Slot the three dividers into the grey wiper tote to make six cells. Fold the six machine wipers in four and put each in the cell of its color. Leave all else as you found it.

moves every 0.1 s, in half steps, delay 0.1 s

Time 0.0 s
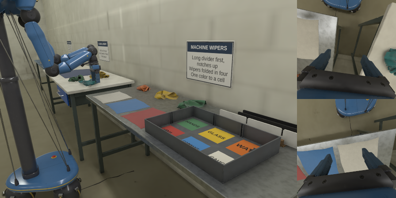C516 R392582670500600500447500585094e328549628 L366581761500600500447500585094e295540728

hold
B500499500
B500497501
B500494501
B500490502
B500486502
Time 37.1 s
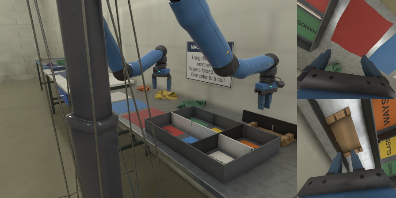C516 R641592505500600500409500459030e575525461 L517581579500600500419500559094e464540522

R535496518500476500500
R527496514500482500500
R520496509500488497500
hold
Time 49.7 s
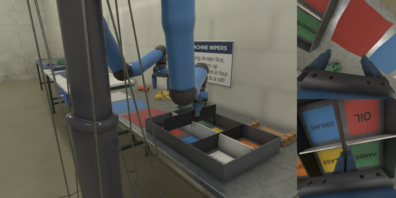C516 R555600510490599494448500586009e528549441 L517581579500600500419500559094e464540522

hold
hold
hold
hold
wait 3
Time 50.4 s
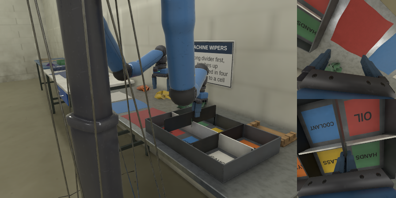C516 R555601510491599494448500586009e528549441 L517581579500600500419500559094e464540522

hold
R499500498
R499506498
R499510498
R499510498
R499510498
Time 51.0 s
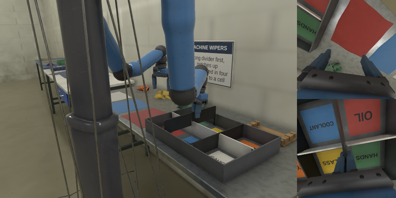C516 R555603510491599495448500586009e528549441 L517581579500600500419500559094e464540522

R499510498
R497510500
R497510500
R499510498
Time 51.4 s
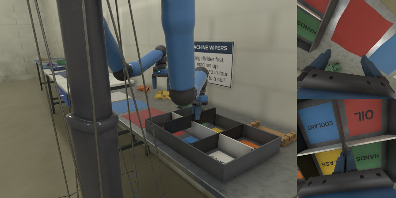C516 R555606510491599494448500586009e528549441 L517581579500600500419500559094e464540522

R499510498
R499510498
R499510498
R499510498
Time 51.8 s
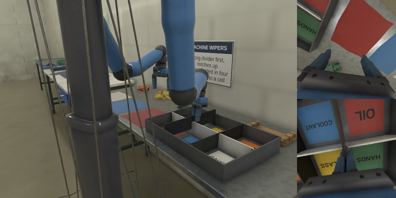C516 R555608510490599494448500586009e528549440 L517581579500600500419500559094e464540522

R499510498
R497510500
R497510500
R499510498
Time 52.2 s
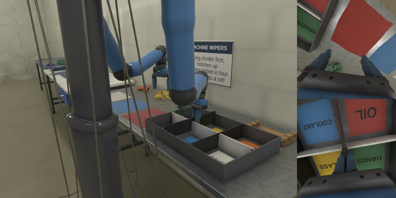C516 R555611510490599494448500586009e528549441 L517581579500600500419500559094e464540522

R499510498
R499510498
R497510500
R497510500
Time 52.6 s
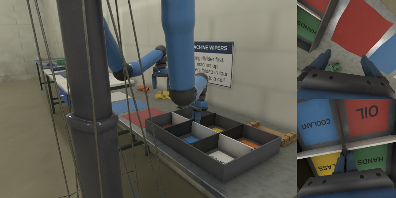C516 R555613510490599494448500586009e528549441 L517581579500600500419500559094e464540522

R499510498
R499510498
R499508498
hold
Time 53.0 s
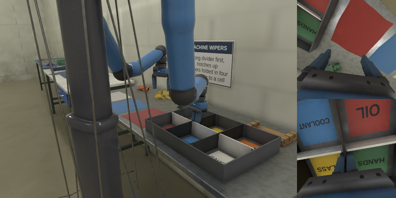C516 R555614510490599494448500586009e528549441 L516581579500600500419500559094e464540522

R500500500
hold
hold
hold
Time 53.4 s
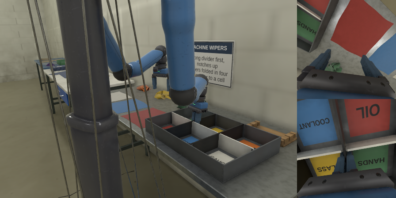C516 R555614510490599494448500586009e528549441 L517581579500600500419500559094e464540522

hold
hold
R499500498500500500523
hold
hold
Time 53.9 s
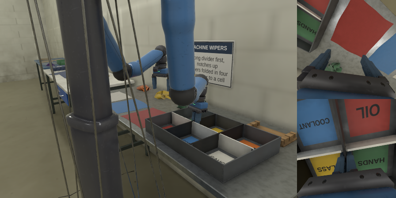C516 R555614510490599494448500586009e528549441 L517581579500600500419500559094e464540522

hold
hold
hold
hold
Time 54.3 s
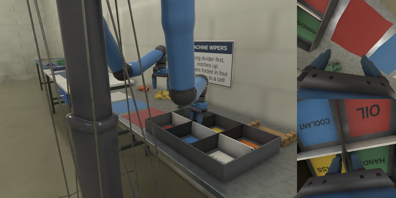C516 R555614510490599494448500586032e528549441 L517581579500600500419500559094e464540522

hold
hold
R500486500 L500500500500500500460
R500472500 L500500500500500500460
R499460498 L500498500500500500460
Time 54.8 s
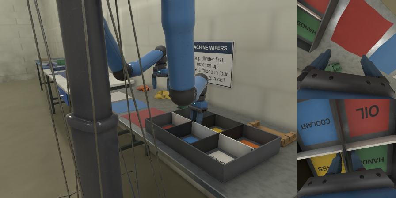C516 R555612510490599494448500586032e528549441 L517581579500600500419500559094e464540522

R498450501500498500500
R500446503500492500500 L500500497500506500460
R504450505500486500500 L499502496500512500460
R505468506502478499500 L499504493500518500471
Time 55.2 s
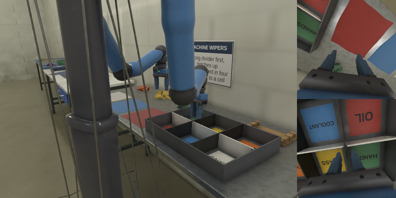C516 R556600510491599494444500583032e528549441 L517581579500600500422500562054e464540522

R506486511502470499500 L500506490500524500500
R506494511502464499500 L501508489500528500500
R506496511503464500500 L500508490500528500500
R506496511503466500500 L500506490500528500500
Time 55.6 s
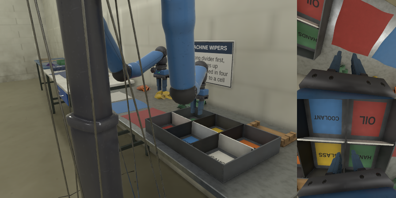C516 R557598513493600494425499566032e529549444 L517583577500600500436500577032e463541520

R506494511502464499500 L500506490500528500500
R506494511502464499500 L500506490500528500500
R506496511503466500500 L500506490500528500500
R506496511503466500500 L501506489500528500500
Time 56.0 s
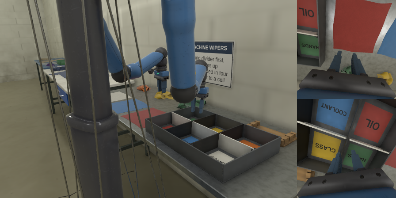C516 R558597515495600494411498546032e530548445 L517584575500600500452500587032e462541519

R506496511503464500500 L501506489500528500500
R506494511502464499500 L500506490500528500500
R507494512502466499500 L500506490500528500500
R507494512503466500500 L500506490500528500500
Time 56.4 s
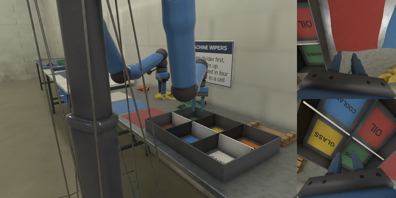C516 R560596518497600494401498517032e531548448 L517586572500600500474500597032e461542517

R506494511503466500500 L500508490500528500500
R505496509502466499500 L500508490500528500500
R506496511502464499500 L500506490500528500500
R506494511503464500500 L501506489500528500500
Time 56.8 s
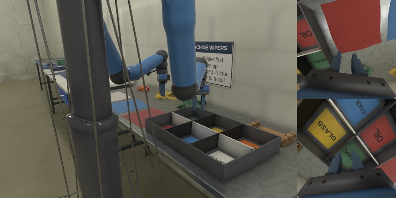C516 R561595520498600495401498490032e531547450 L517587570500600500496500600032e460543515

R506494511503466500500 L501506489500528500500
R506494511503466500500 L500506490500528500500
R506494511502464499500 L500506490500528500500
R506496511502464499500 L500506490500528500500
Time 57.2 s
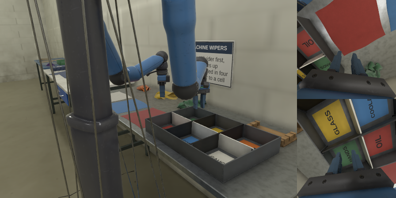C516 R563594523499600496407498463032e532547452 L517589568500600500518500598032e460544514

R507496512503466500500 L500506490500528500500
R507494512503466500500 L500506490500528500500
R504494512502466499500 L501506489500528500500
R504494512502464499500 L502506490500526500500
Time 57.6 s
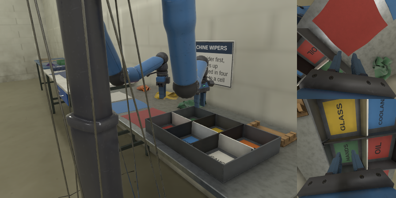C516 R564593525500600498420499440032e533546454 L517590565500600500539500592032e459545512

R506494511503466500500 L501506492500526500500
R506496508503470500500 L498506491500524500500
R503496507502476499500 L499504493500520500500
R502496506500482500500 L501504494500514500500
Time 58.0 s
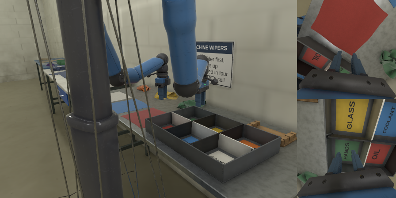C516 R565592527501600499436500423032e534545455 L517591564500600500555500584032e458545511

R501498504500488500500 L501502494500510500500
R501500502500494500500
L499500498500502500500
hold
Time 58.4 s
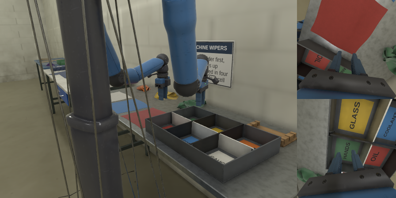C516 R565592528500600499441500419032e534545456 L517592563500600500559500581032e458545511

hold
hold
B500504497
B501512493
B503522488
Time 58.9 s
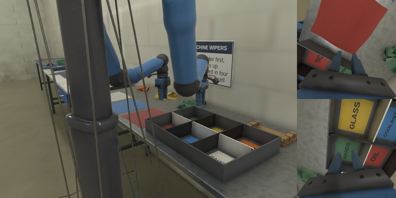C516 R565592528500600500441500420032e532545456 L517592563500600500559500580032e457545512

B504530484
L493502508499500498500 B504538480
B505545476
B507550473
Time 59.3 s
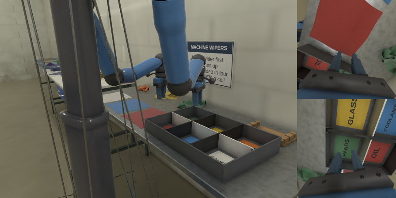C516 R559592532500600500436500423032e521545463 L513592571500600500564500577032e449545524

B508554470
B508558468
B508561466
B508562465
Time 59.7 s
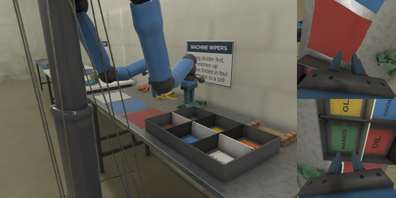C516 R551592540500600500430500428032e509545473 L508592581500600500570500572032e442545538

L498500501 B508562465
B508562466
B508559468
B507555469
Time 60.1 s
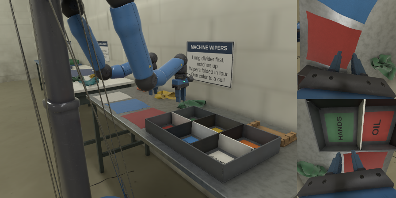C516 R539592551500600499422500437032e489545491 L502592598500600500578500563032e430545565

B507551471
B506546475
B505539479
B503532482
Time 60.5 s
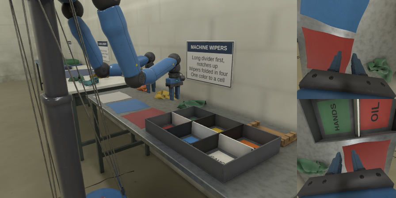C516 R533592561500600499417500444032e478545504 L499592610500600500583500556032e425545582

B502524487
B502515491
B501506496
hold
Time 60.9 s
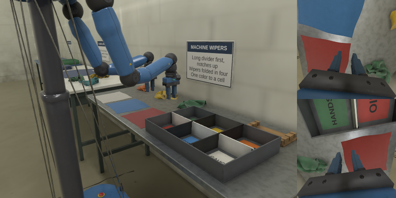C516 R530592565500600499415500447032e474545509 L498592615500600500585500553032e424545588

hold
hold
hold
hold
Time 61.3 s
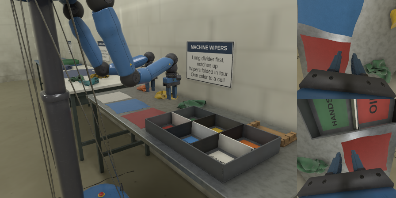C516 R530592563500600499415500447032e474545508 L499592614500600500585500553032e424545588

hold
hold
hold
hold
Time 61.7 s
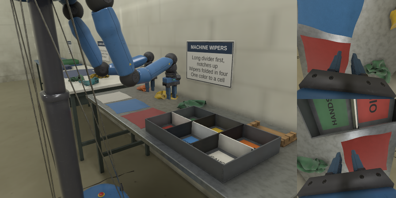C516 R530592564500600499415500447032e474545509 L498592615500600500585500553032e424545588

R500510500 L500508497
R500520503 L500520500
R500532503 L500534500
R500542503 L502544499
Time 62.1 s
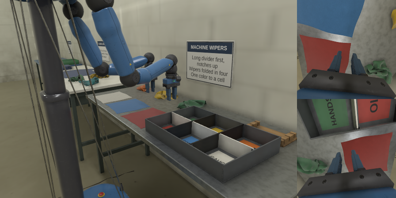C516 R530595564500600499415500447032e474545508 L499595615500600500585500553032e424545588

R501556504 L503554497
R502564506 L505562496
R502568506 L503566495
R501566504503500500500 L503566497
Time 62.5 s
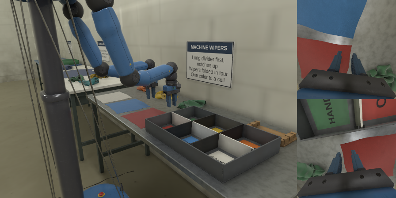C516 R530606565500600499415499447032e474545509 L499606614500600500585500553032e424545588

R501558504 L503558497
R501546504 L502546496
R500534503 L500534497
R498524501 L500524500
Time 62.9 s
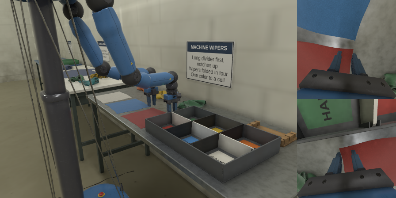C516 R531620566500600500415500447032e476544511 L500620613500600500585500553032e426545588

R500512500 L500512500
hold
hold
hold
